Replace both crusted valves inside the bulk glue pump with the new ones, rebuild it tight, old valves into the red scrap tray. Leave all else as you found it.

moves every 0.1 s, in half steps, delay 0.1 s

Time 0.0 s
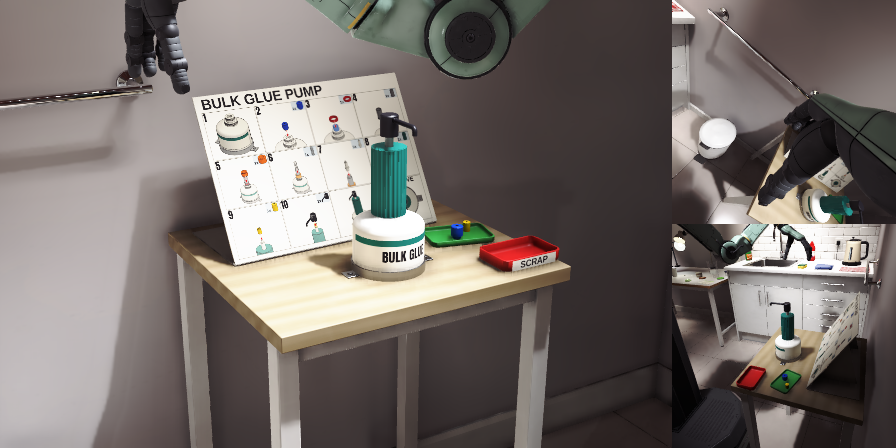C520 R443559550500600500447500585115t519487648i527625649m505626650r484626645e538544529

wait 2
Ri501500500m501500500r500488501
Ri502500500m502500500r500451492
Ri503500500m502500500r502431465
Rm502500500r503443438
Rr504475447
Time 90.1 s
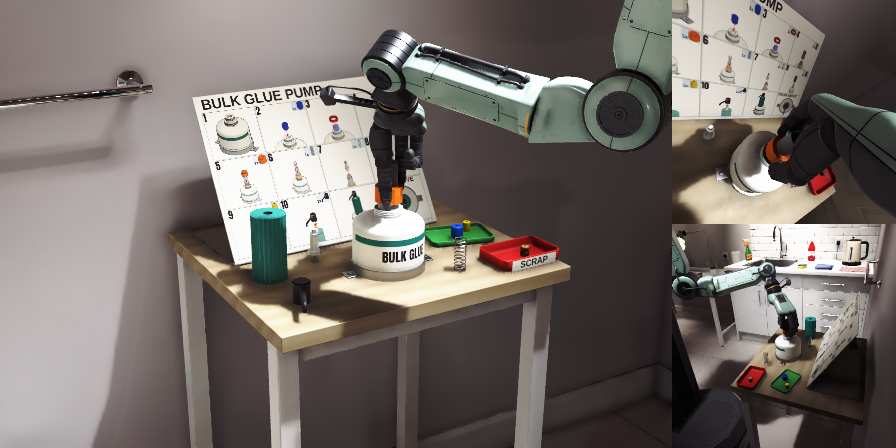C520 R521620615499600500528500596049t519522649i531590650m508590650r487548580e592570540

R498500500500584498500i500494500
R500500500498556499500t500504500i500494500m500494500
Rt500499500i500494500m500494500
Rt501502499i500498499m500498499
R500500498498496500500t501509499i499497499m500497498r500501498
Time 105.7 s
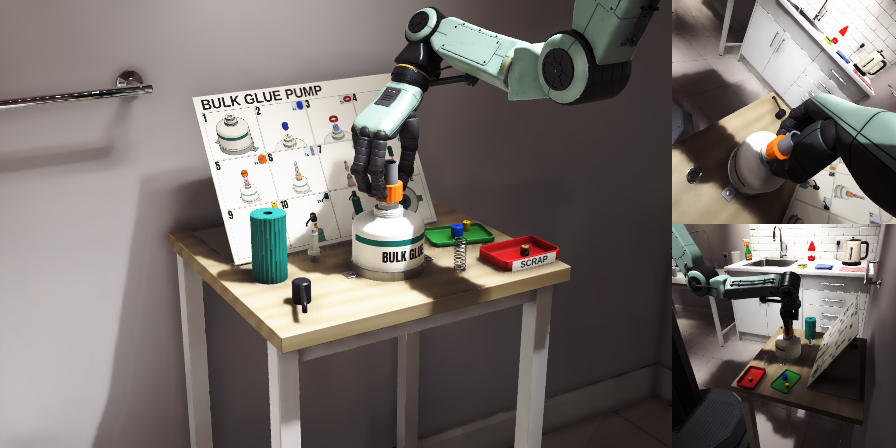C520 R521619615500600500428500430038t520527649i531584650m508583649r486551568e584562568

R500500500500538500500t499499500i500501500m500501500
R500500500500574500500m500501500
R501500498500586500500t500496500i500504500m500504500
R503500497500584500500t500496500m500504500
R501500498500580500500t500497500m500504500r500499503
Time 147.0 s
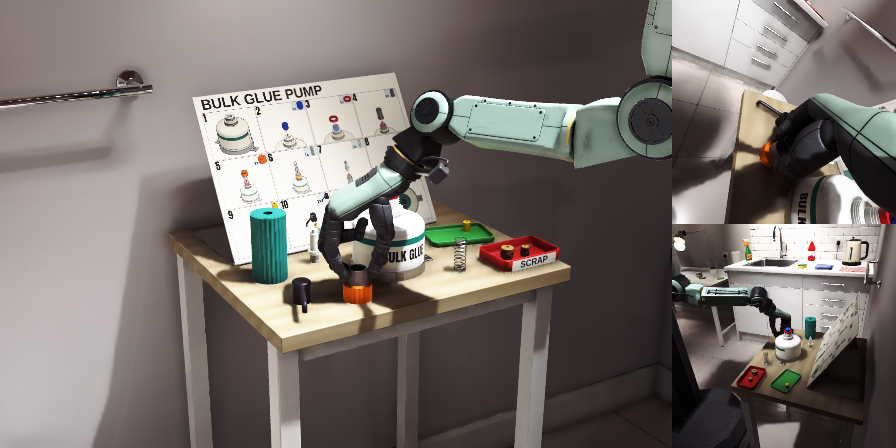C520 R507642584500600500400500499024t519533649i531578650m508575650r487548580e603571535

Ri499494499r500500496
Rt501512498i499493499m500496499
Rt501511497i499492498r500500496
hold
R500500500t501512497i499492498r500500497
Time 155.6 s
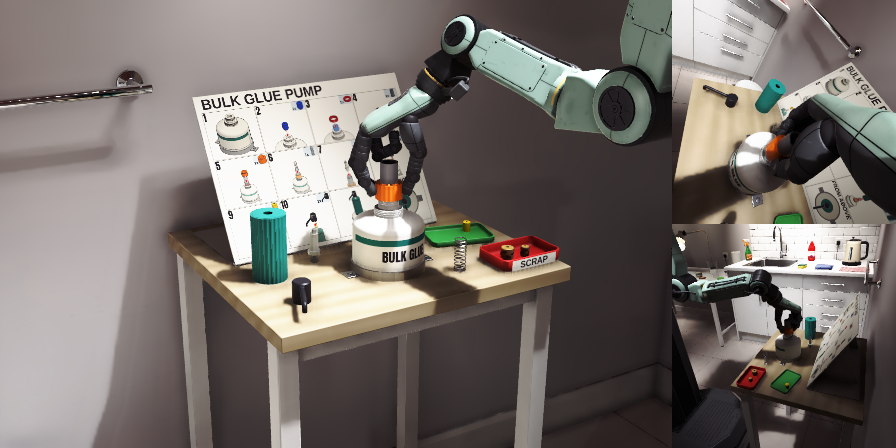C520 R521618615500600499402501521036t519528648i531583650m508582649r487552567e599570543

R501500498502556500500
R500500500502554500500
R500500500502554500500
R500500498502554500500
R500500498500554500500
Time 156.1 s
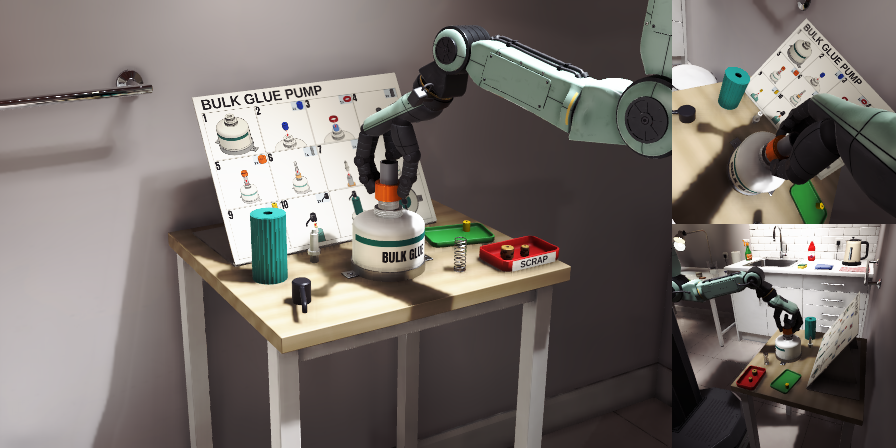C520 R521619616500600500425500566036t519527648i531582650m508582650r487552567e603571535

R500500500500552500500
R500500500500554500500
R500500498500558500500
R500500498500560498500
R500500500500560498500
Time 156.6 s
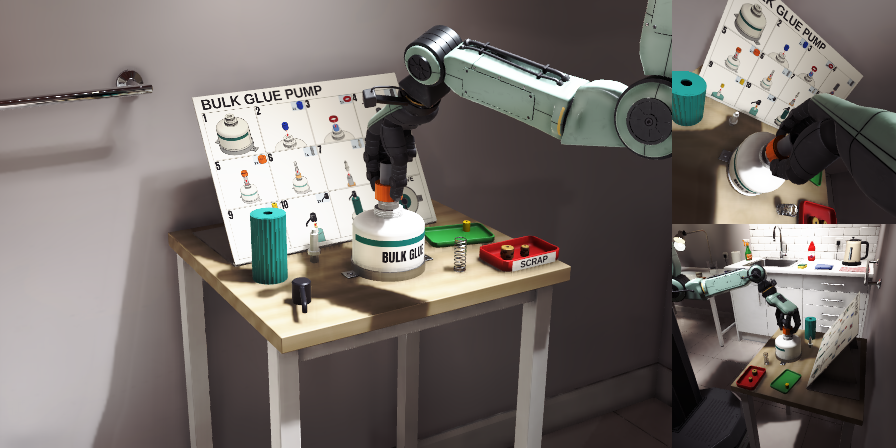C520 R521619615499600500474500597036t519527648i531582650m508582650r487552567e601571535

R500500500500566498500
R500500498500572500500
R498500500500576500500
R498500500498582499500
R498500500498584499500
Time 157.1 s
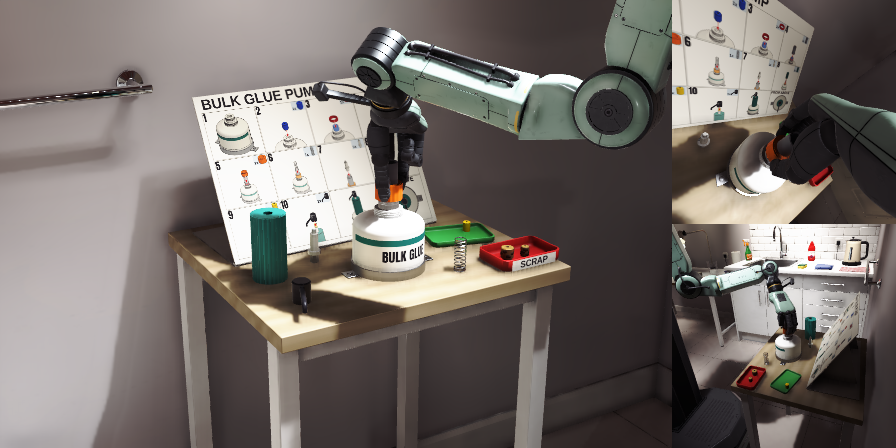C520 R521619615499600501539500592036t519527648i531582650m508582650r487552567e588569542

R498500500500564498500
R500500500498528499500
hold
hold
R500500500500502500500t501509499i499495499m500496499
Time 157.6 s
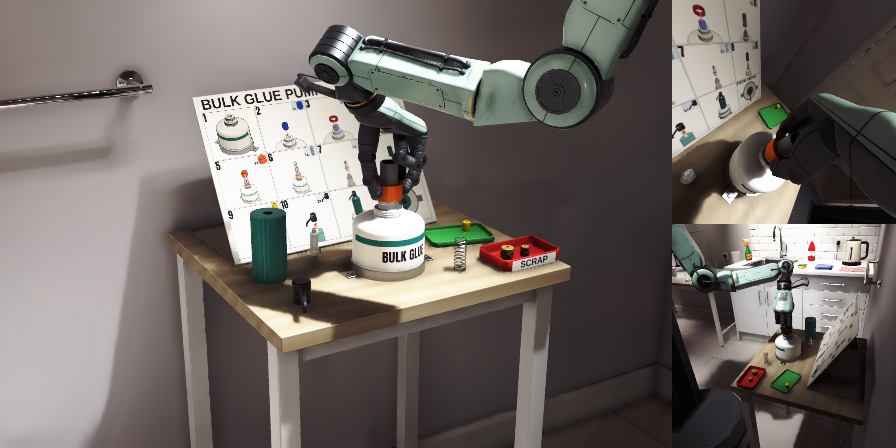C520 R521619615500600500575500566036t519527648i531582650m508582650r487552567e575564549

Rt500503500i500498500m500499500
R498500500500502500500t499500500i500501500m500501500
R500500500500496500500t500499500
R500500500500464500500i500501500m500501500
R500500500500430500500t500499500i500501500
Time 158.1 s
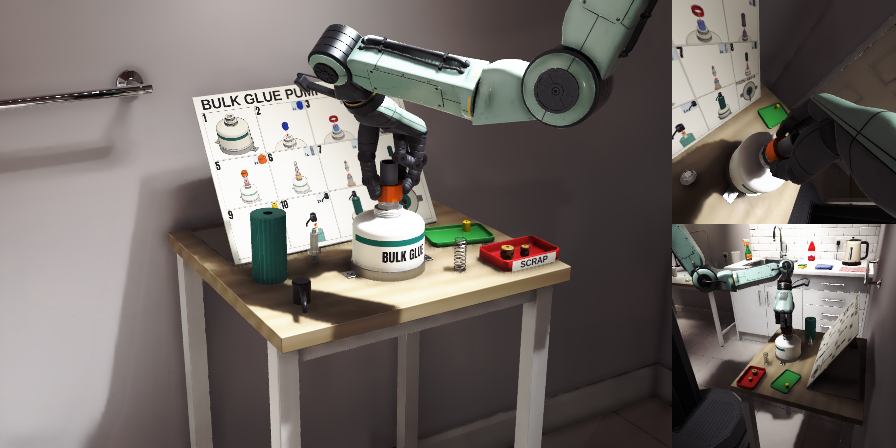C520 R521619615500600500575500566039t518526648i531584650m508583650r487552567e575564549

R500500498500418500500t500497500i500503500m500503500
R501500498500420502500t500495500i500505500m500507500r500498504
R502500500500422502500t501496500i500505500r500499506
R500500500500428502500t501499500m500503500r500499506
R500500500500432502500r500499506
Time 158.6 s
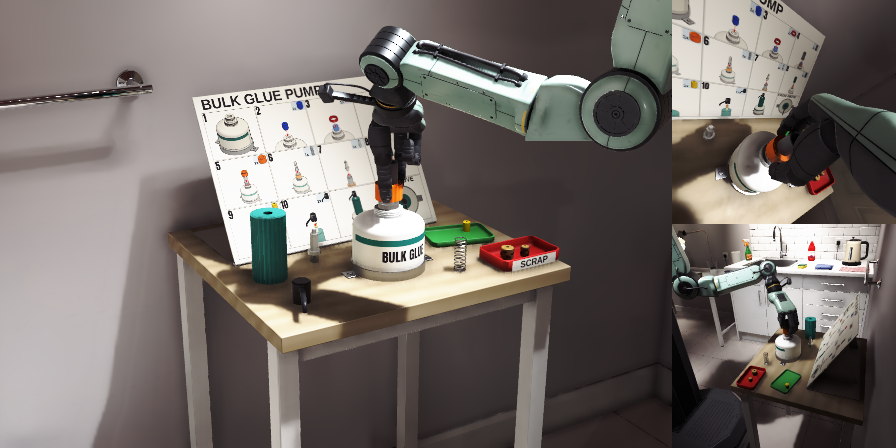C520 R521619615501600500513500599049t519521649i531589650m508590650r487551571e593570539

R500500500500436502500r500498505
R500500500500442502500i499500500r500498505
R502500500500446502500
R500500500500446502500
R500502500500446500500
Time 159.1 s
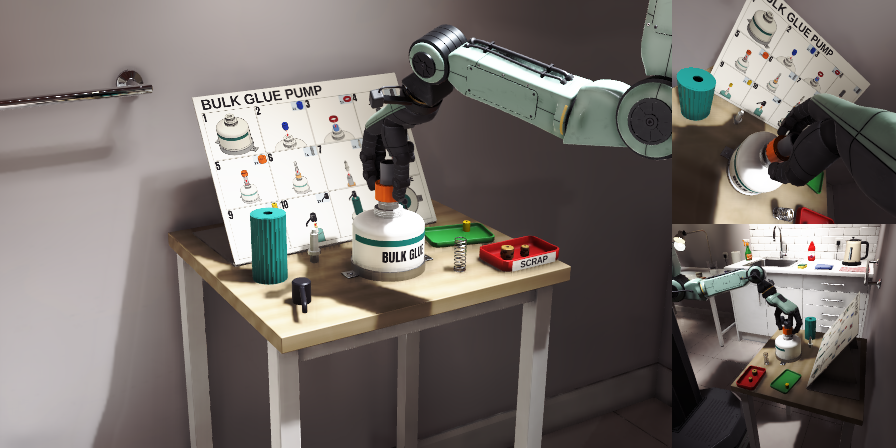C520 R521618615500600500455500589050t519522648i531590650m508591650r487548579e603571534

R500500502500446500500
R500500502498446500500
R500500500498444500500
R500500500500444500500
R502500500500444500500
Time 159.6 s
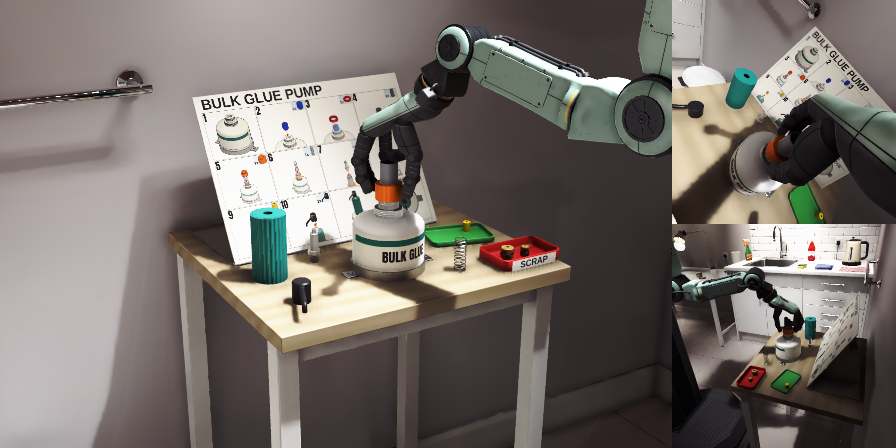C520 R521619615500600500419500558050t519522649i530590650m508591650r487548580e602571537

R502500500500440500500
R500500502498434500500
R500500502498432500500
R500502502500426498500
R500502500500418498500
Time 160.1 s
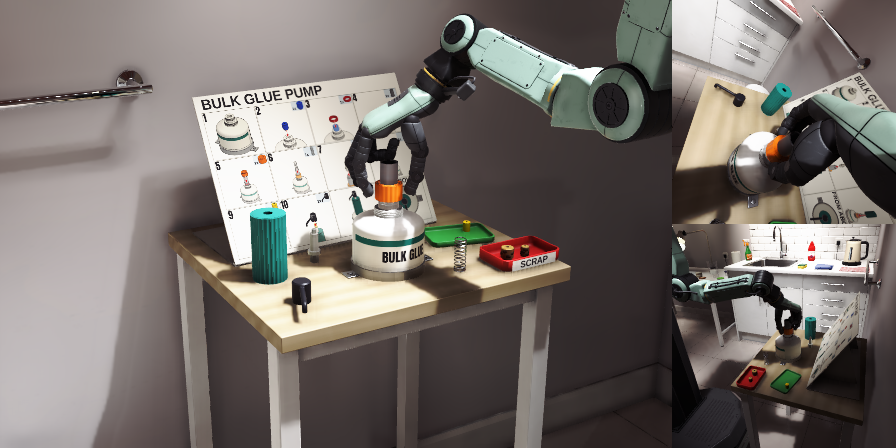C520 R521619615499600500400499496050t519522649i530590650m508591650r487548580e596569549

R500500500498414499500t500503500i500497500m500496499
R500500500498412499500t500505500i500495500m500494499
R500498500500422498500m500495500
R500498500500456498500t500504500i500495500m500496500
R500500500500490498500t500504500i500495500m500496500
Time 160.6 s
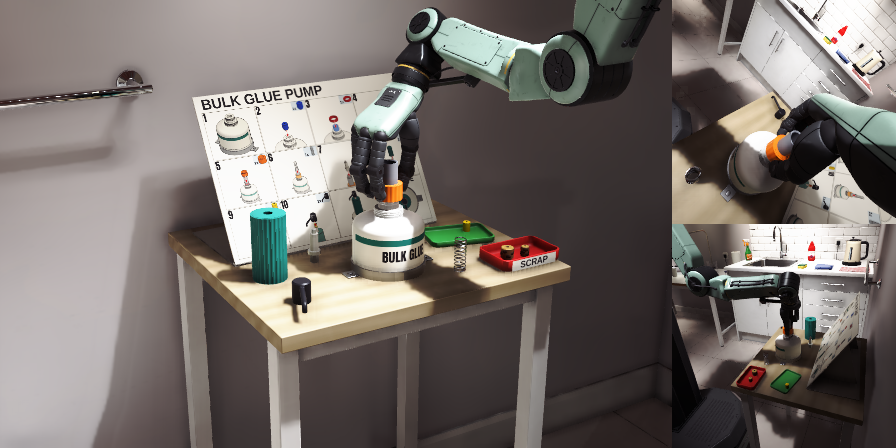C520 R521619616499600500433500426041t520525649i530586650m508585650r487548580e584561569

Rt500499500i501500500m500495500
R502500500500516498500t500504499i500499499m500499499
R502502500500550498500t501510498i499496499m500497498r500500497
R500502500500580500500t501516497i499493499m500494498r500500496
R501500498500586502500t502514497
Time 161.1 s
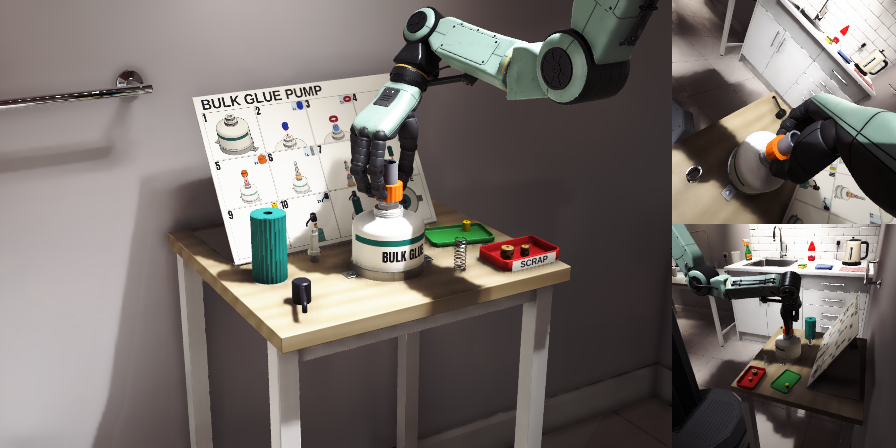C520 R521619616501600500424500435037t519527648i531584650m508583649r487548579e585563566

R501500498500584502500t502515497i499492498m500493498r500500497
R500500500502580500500r500500497
R500500500502574500500r500500497
R500500498502570501500r500501497
R500500498502566501500i499493499r500501497
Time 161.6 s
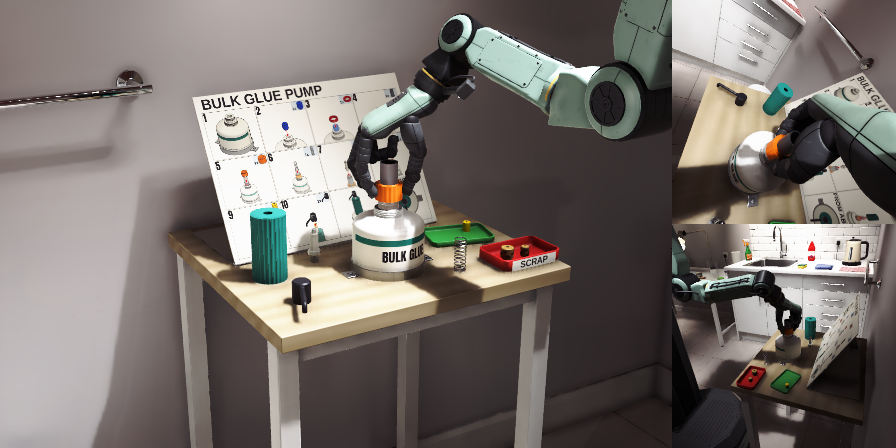C520 R521619616501600499400501507036t519528648i531583650m508583649r487548573e597570546

R500500500500562500500
R500500500500558500500r500501497
R500500498502554500500
R500500498502554500500
R500500500502554500500r500502499
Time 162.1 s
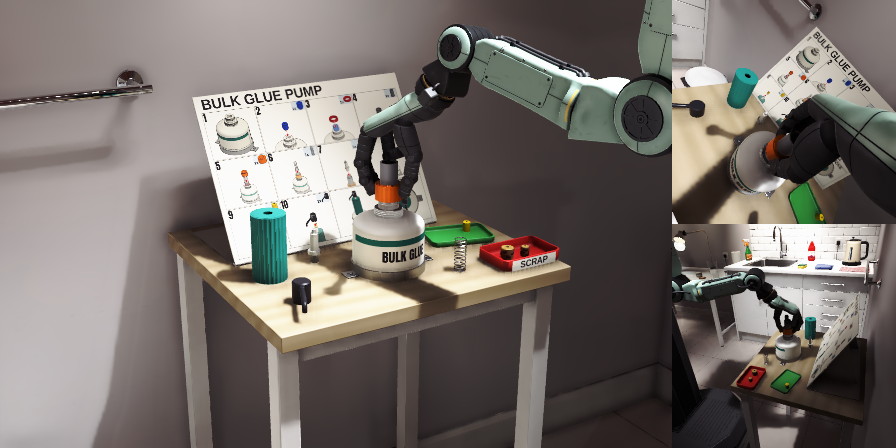C520 R521619615500600499418500557036t519528648i531583650m508583649r487550569e603571536

R500500500502554500500
R498500500500554500500
R498500500500556500500
R498500500500558500500
R498500500500560498500
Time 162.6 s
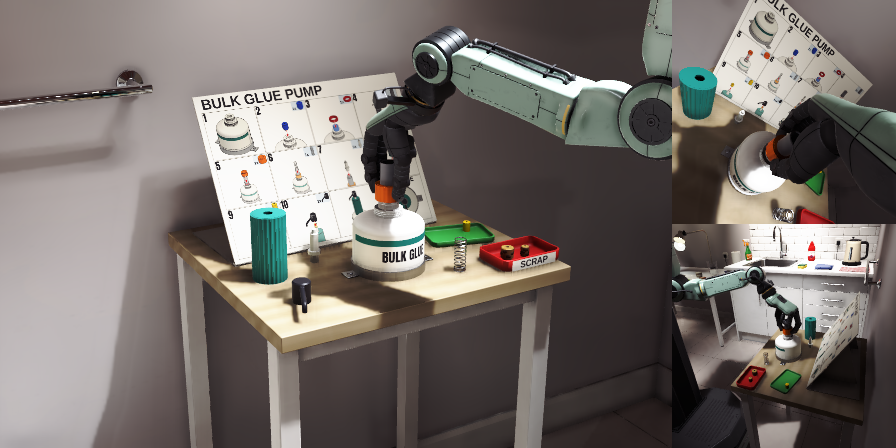C520 R521619615500600500463500593036t519528648i531583650m508583649r487552568e603571535

R498500500500562498500
R498500500500566498500
R498500500500570498500
R498500500500576498500
R498500500500582498500
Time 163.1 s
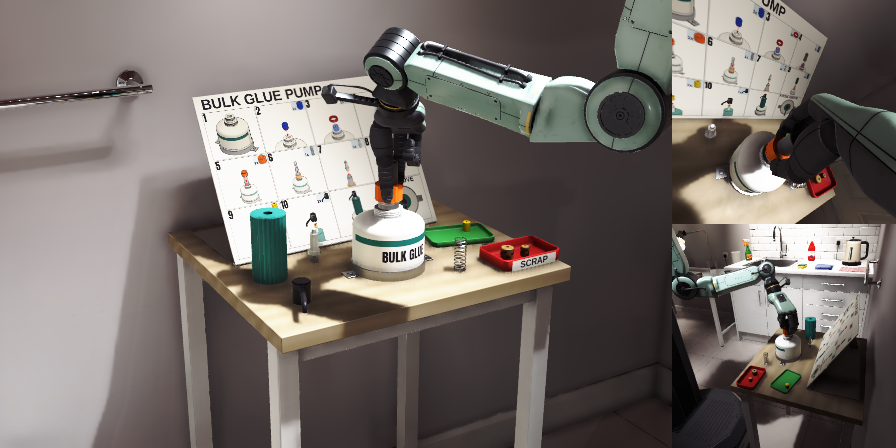C520 R521619615500600500517500598036t519528648i531583650m508583649r487552568e591570540

R498500500500586498500t504515497
R498500500498564499500
R500498500498528499500
R500498502
hold
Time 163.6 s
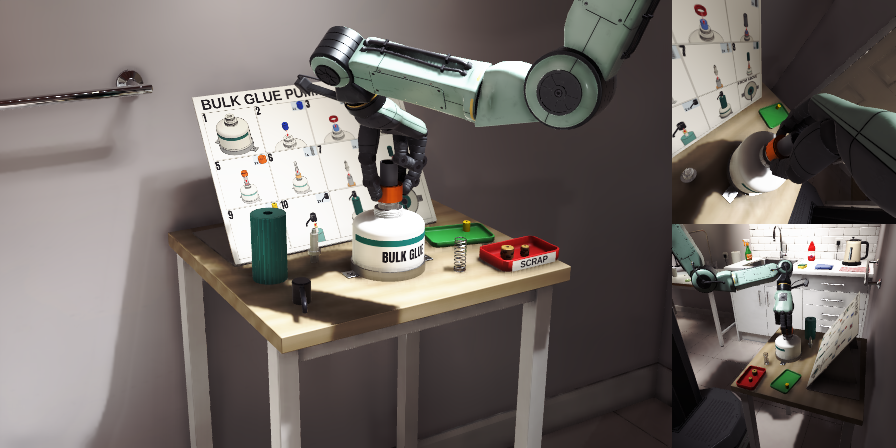C520 R521619615500600500575500566036t520528648i531583650m508582649r487552568e575565549

Rt503514497
Rt501507499i499496499m500497499
R499500502500502500500t499500500i500501500m500501500
Rt500499500
R500500500500502500500i500501500m500501500
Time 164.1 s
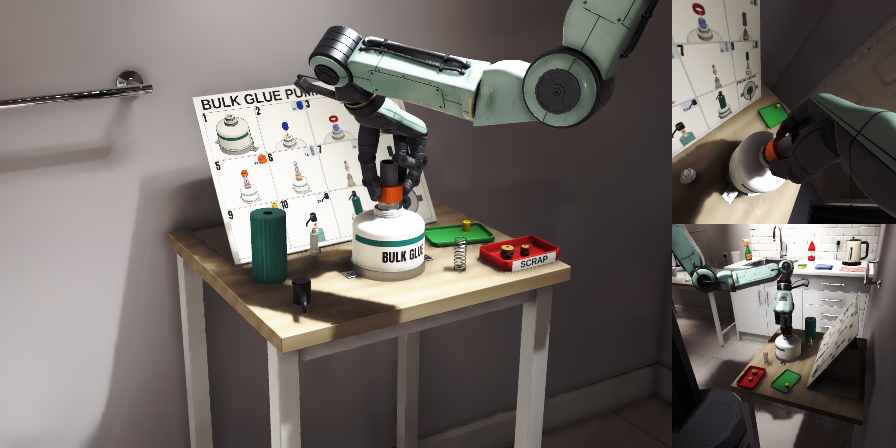C520 R521619615500600500576500566037t520527648i531583650m508583649r487552568e575564549

R500500500498480500500t501500500i500501500m500501500
R500500500498442500500t501499500i500502500m500502500
R500500500500420500500t501495500i500505500m500505500r500499501
R501500498500418502500t500494500i500505500m500505500r500498506
R501500498500420502500t500496500
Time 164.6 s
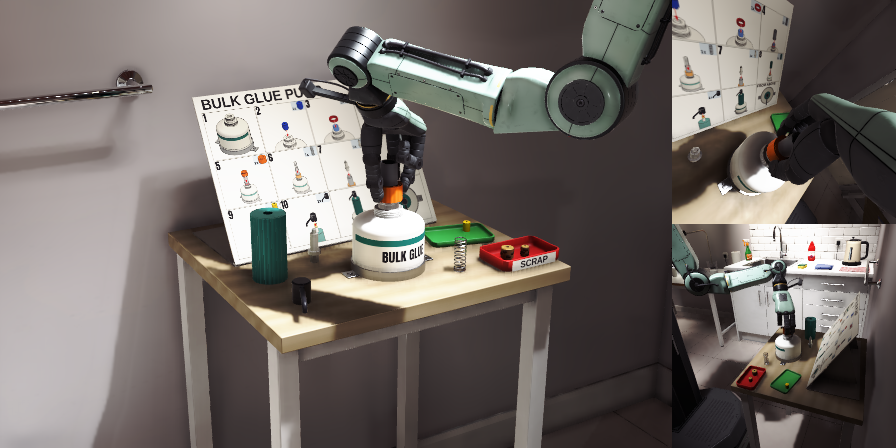C520 R521619616501600499548500588044t520524649i531587650m508587650r487552568e584568544

R502500500502426501500t499500500r500499507
R500502500500430502500r500499506
R500502500500434502500r500499505
R502500500500440502500t500501500r500499503
R502500500500444502500
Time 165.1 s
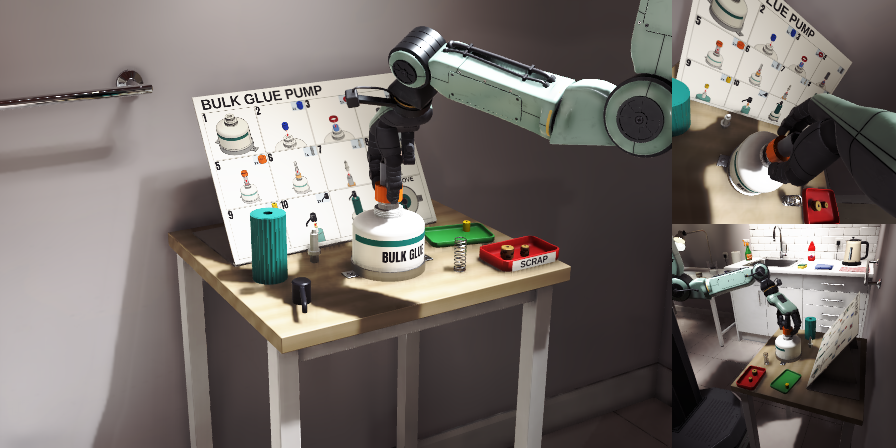C520 R521619616500600500479500598050t519521649i531590650m508590650r487549578e600571536

R500500500500446502500
R500500500500446500500
R500500500500446500500
R500500500500448502500
R500500500498448500500
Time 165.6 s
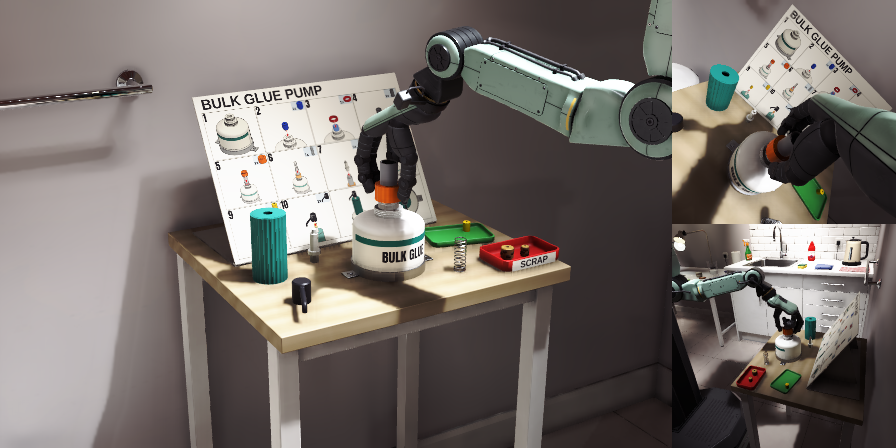C520 R521619615500600500432500573049t519522649i531590650m508590650r487548579e604571534

R500500500498446500500
R500500502500444500500
R500500502500442500500
R500500500500438500500
R500500500500432500500
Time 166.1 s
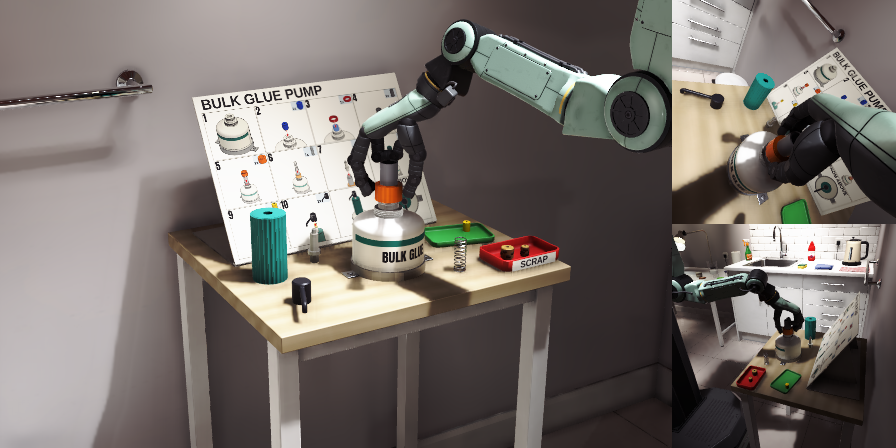C520 R521619615500600500406500534049t519522649i531590650m508590650r487548579e600571541

R500500500498428499500
R500500502498422499500
R500500502500418498500t500501500i500499500m500499500
R500500502500414498500t500504500i500495500m500496500
R500500500498410499500t500505500m500495500
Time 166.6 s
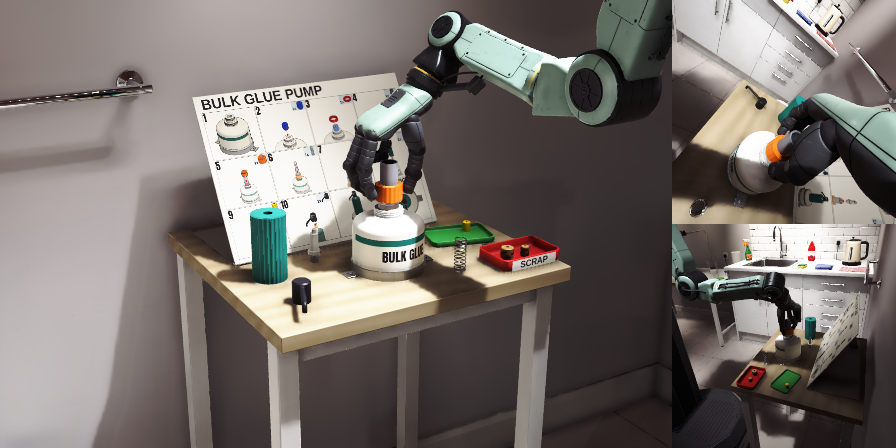C520 R521619616500600501409500458049t519522649i531590650m508590650r487548579e590566559

R500500500498438499500i500495500m500495500
R500500500500478498500t500504500i500495500m500495500
R501500498t500499500i500494500m500495500
R501498498500504498500t500501500i500498500m501500500
R502500500500530500500t501508499i499497499m500498499r500500499
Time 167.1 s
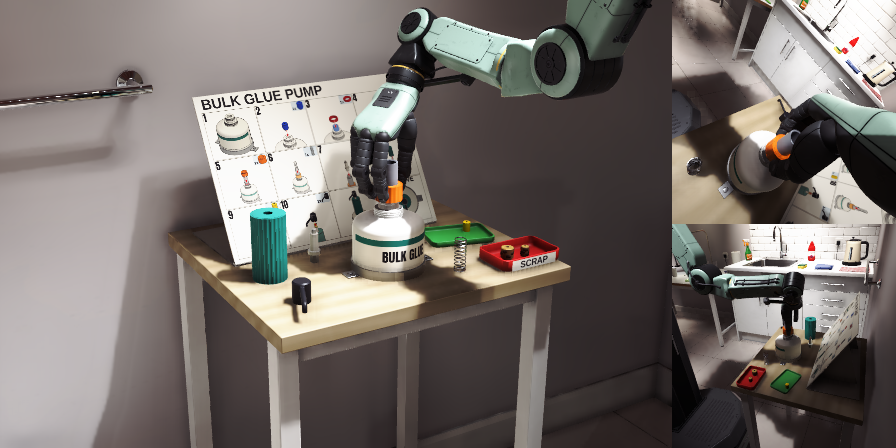C520 R521619616500600500436500423039t519526649i531584650m508583650r487548579e582560570

R502502500500568500500t501515497i499495498m500496498r500500496
R502500500500586500500t501516497i499493498m500494498
R502500500500586500500t502516497i499492498m500492498r500500496
R500500498502584500500r500500497
R500500498502578500500r500500497
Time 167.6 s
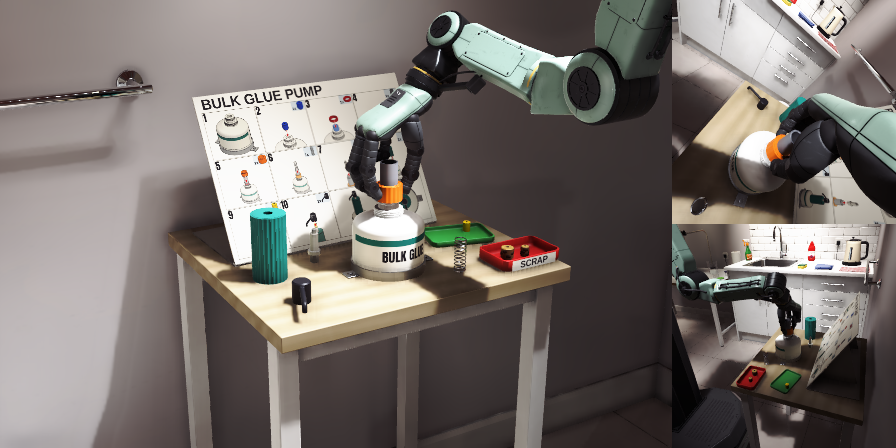C520 R521619616500600499404500471036t518528648i531583650m508584650r487548575e592567556

R500500500500570502500r500501497
R500500500500568502500
R500500498502564500500t503515497r500501497
R500500498502558500500
R500500500502556500500r500501497
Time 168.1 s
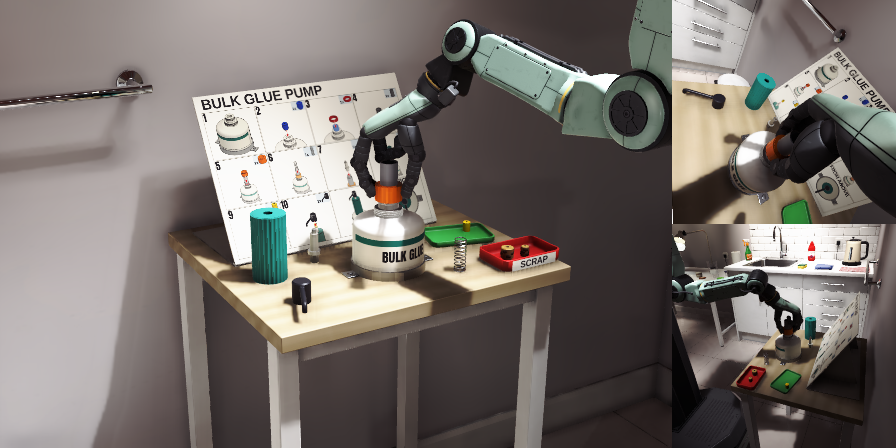C520 R521619615500600499408500538036t519528649i531583650m508583650r487549571e601571540

R500500498502554500500
R500500498502554500500
R500500500500554500500t503515497r500501499
R498500500500554500500
R498500499502554500500
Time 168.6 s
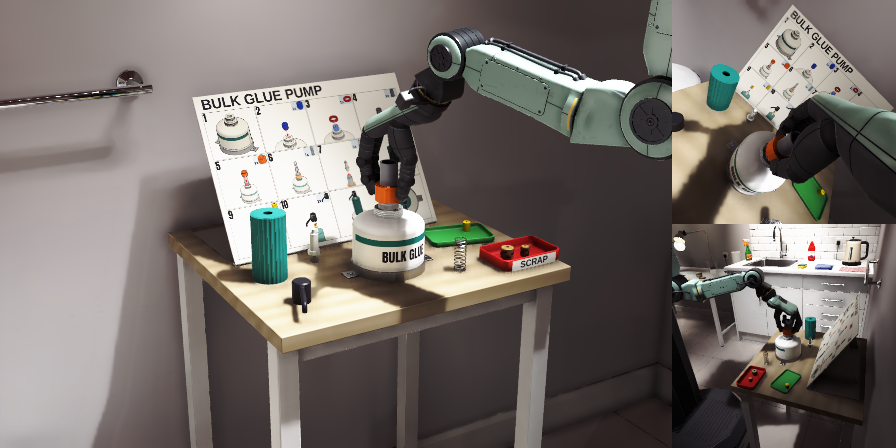C520 R521619615500600499440500580036t519528649i531583650m508583650r487551567e604571534

R498500499502556500500
R498500500500560500500
R498500500500560498500
R498500500500562498500
R498500500500570500500
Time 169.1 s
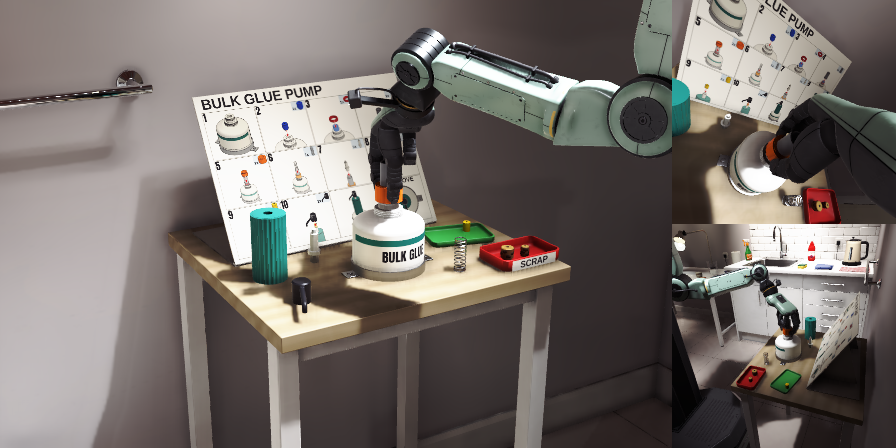C520 R521619615500600500491500600036t519528649i531583650m508583650r487551567e599571537

R498500500500574498500
R498500500500578498500
R498500500500584498500
R498500500500580498500
R498498500498548499500
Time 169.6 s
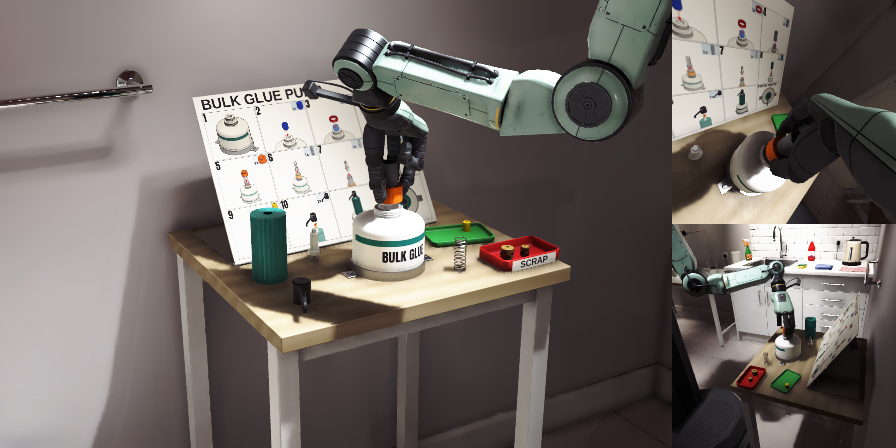C520 R521620615499600501553500585036t519528649i531583650m508583650r487551567e581567545

hold
Rt504515497
hold
hold
hold
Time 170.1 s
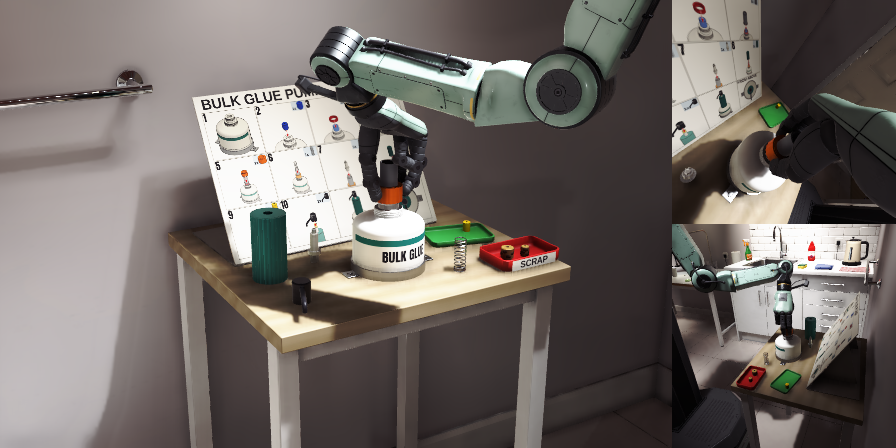C520 R521619615500600500575500566036t520528649i531583650m508583650r487551567e575565549

R499498502
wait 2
R497498503500502500500t502511498i499495499m500495498
Rt501503500i500498500m500498500
R499498502500504500500t500499500i500501500m500501500
R498498500500498500500
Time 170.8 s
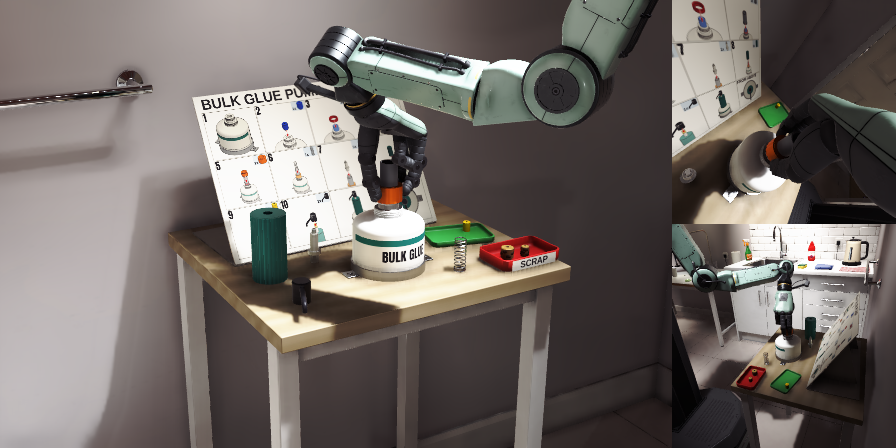C520 R521619615500600499576500565036t519528649i531583650m508583650r487551567e575564549

R498500500500464500500t501500500i500501500
R500502500500430500500t501499500i500501500m500500499
R502500500500418502500t500496500i500503500m500502500
R503500497500418502500t500494500i500505500m500507500r500498504
R502500500502422501500t500496500i500505500r500497507
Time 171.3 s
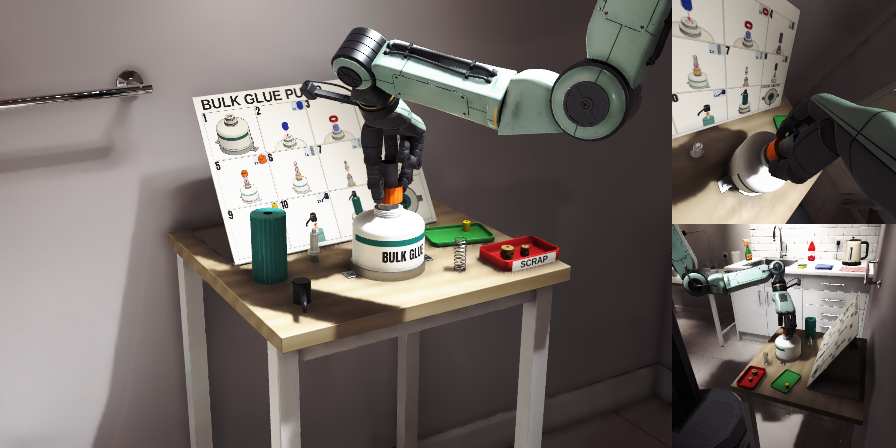C520 R520619616500600499542501591042t520524649i531585650m508585650r487551567e585568543

R500502500502428501500t500499500m500503500r500498509
R500502500500432500500r500499507
R502500500500436500500m500499500r500500505
R502498500500440502500i499500500r500500503
R502500500500444502500t500501500
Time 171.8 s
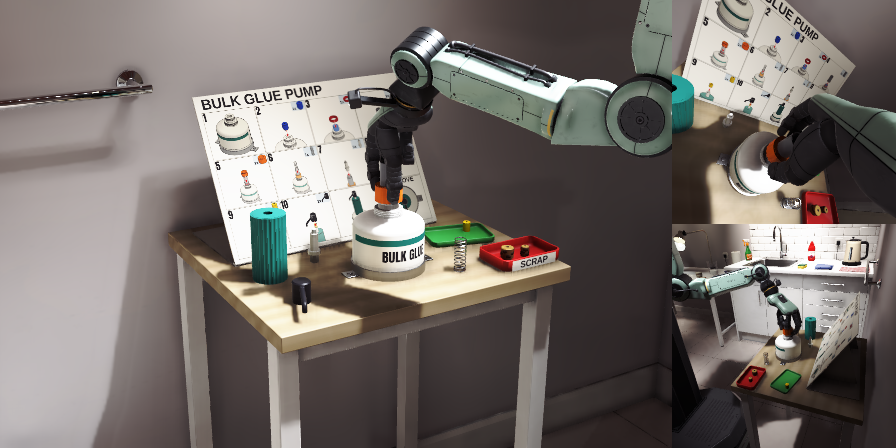C520 R520619616501600500481500598050t520521649i531590650m508591650r487548577e600571536

R500502500500446502500
R500502500499446502500
R500500500498446500500
R500500500500448500500
R500500500500448500500
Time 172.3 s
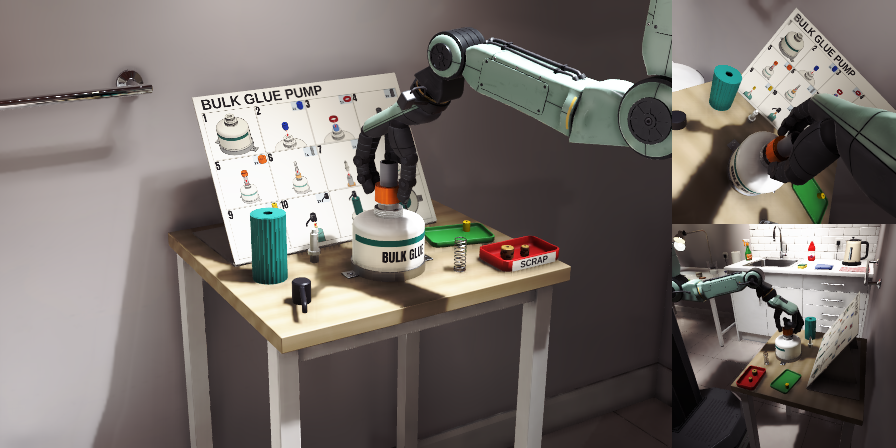C520 R521619616500600500429500571049t520522649i530590650m508590650r487548579e603571535

R502500500500444500500
R502500500500442500500
R500500502498442500500
R500500502498436500500
R500500502500432500500
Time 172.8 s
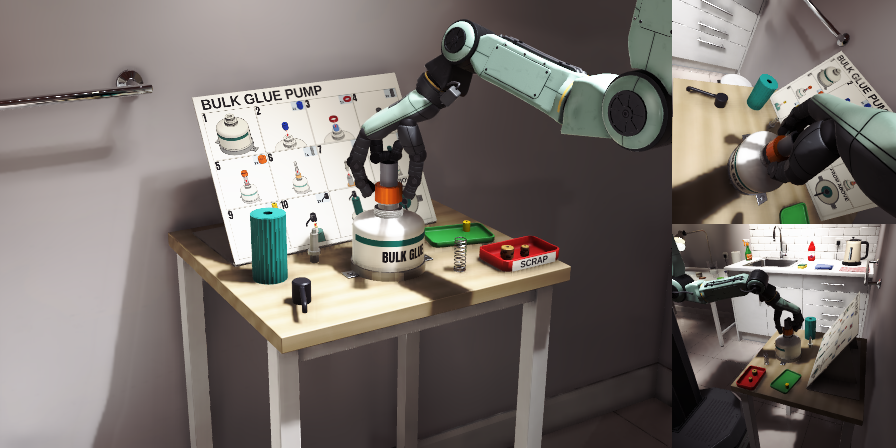C520 R521619615500600500404500529049t520522649i530590650m508590650r487548579e599570542

R500500500500426498500
R500500500500420498500
R500500502498414499500t499503500i500498500m500497500
R500500500498412499500t499505500i500495500m500495500
R500500500500418498500t500505500m500495500
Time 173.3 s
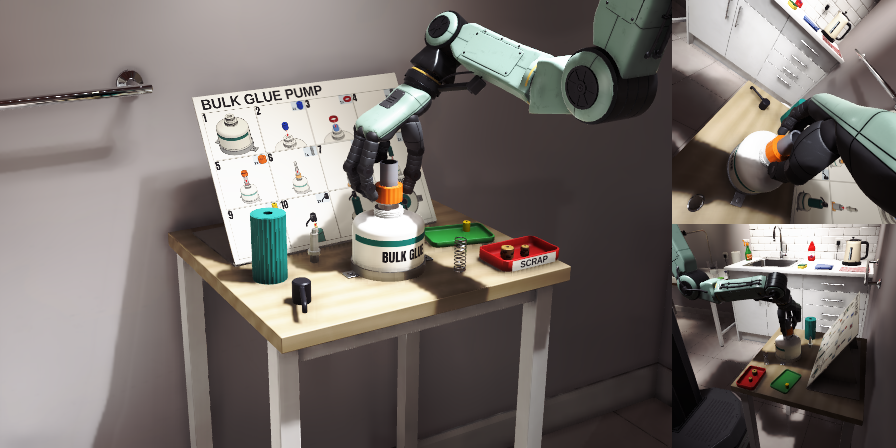C520 R521619616500600500412500452048t520523649i530590650m508590650r487548579e589565561

R500500500500452498500t500505500i500495500m500495500
R500500500500488498500t500500499i500495500m500495500
R501500498500502498500t500499500i501500500m500495500
R501500498500512498500t500506499i500498499m500499499
R502500500500546498500t501513498i499496499m500497498r500501497
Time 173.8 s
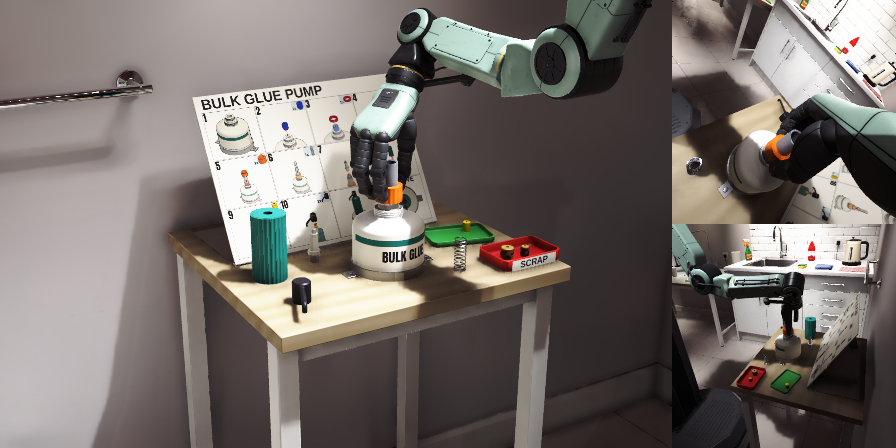C520 R520619616500600500436500423039t519525649i531584650m508583650r487548579e582560570

R502502501500578500500t502519496i499493498m500494497r500500496
R501500498500588502500i499493499
R500500498500586500500r500500497
R500500498500582500500t503516497m500493498r500500497
R500500498502574501500t504516497r500500497
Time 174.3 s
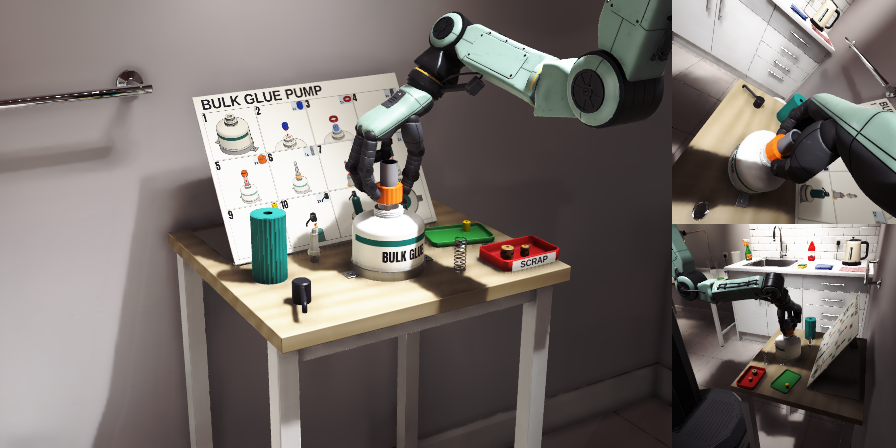C520 R521619616501600499403500478036t518528648i531584650m508583649r487549575e593568555

R498500499502568501500r500501497
R498500499502566500500r500501497
R498500499502562500500
R498500499502558500500m500494498r500501497
R498500499500556502500
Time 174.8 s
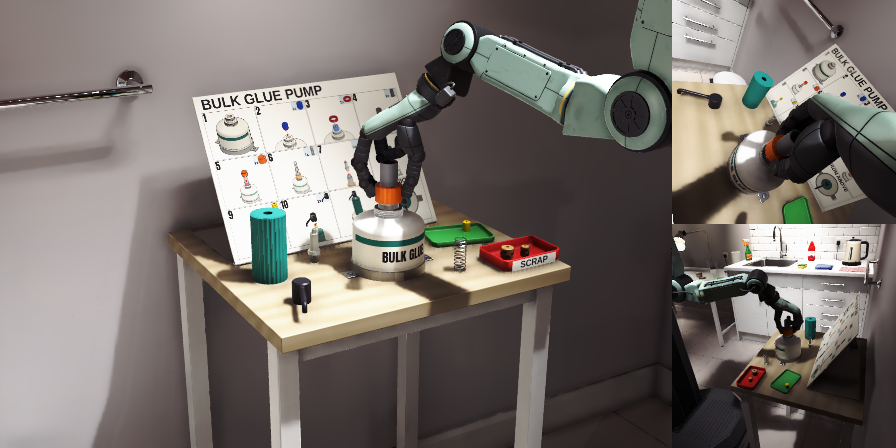C520 R521620616500600500409501542036t518527649i531583650m508583649r487550570e601571539

R498500499500554502500
R498500499502554500500r500501499
R496500499502554500500
R496500499502554500500
R496500499502554500500
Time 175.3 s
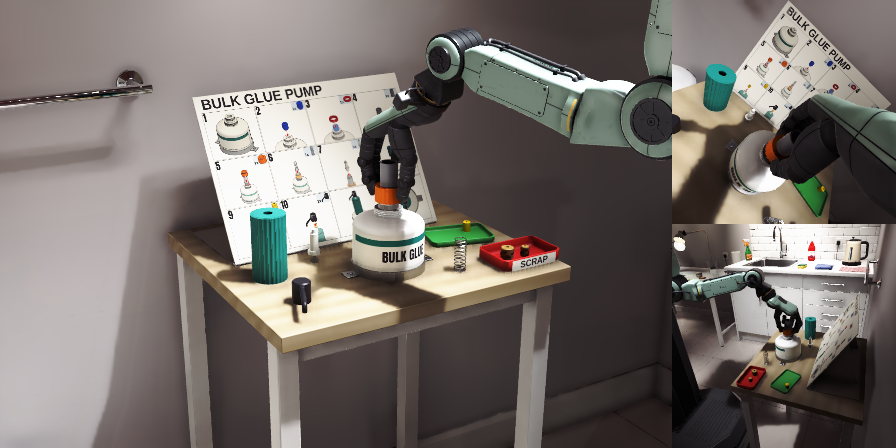C520 R521620616500600500442500582036t518527649i531583650m508583649r487551568e604571534

R496500501500558500500
R496500501500560500500t505516496
R496500501500560498500
R496500501500566498500
R494500501502572500500
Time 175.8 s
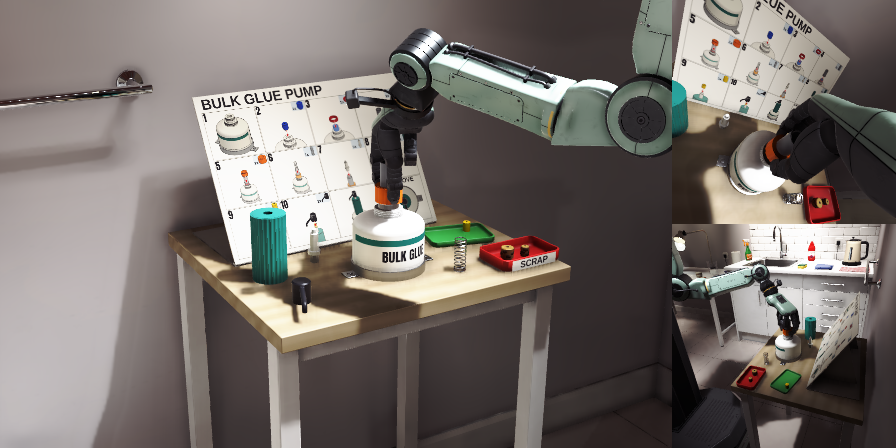C520 R521620615500600499494501600036t519527648i531583650m508583649r487551567e598571537

R494500501502576500500
R494500501500580498500
R495500503498586499500
R497498503500572498500
R497498503500536498500
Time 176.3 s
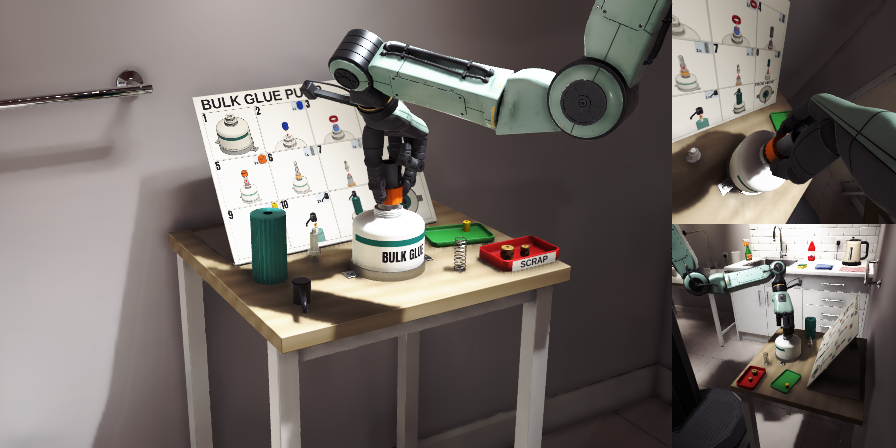C520 R521620615499600500564500577036t519527648i531583650m508583649r487551567e580566546

R497498503500510500500
hold
hold
Rt503509499i500496499m500497499
R497498505500502500500t500501500i500499500m500499500
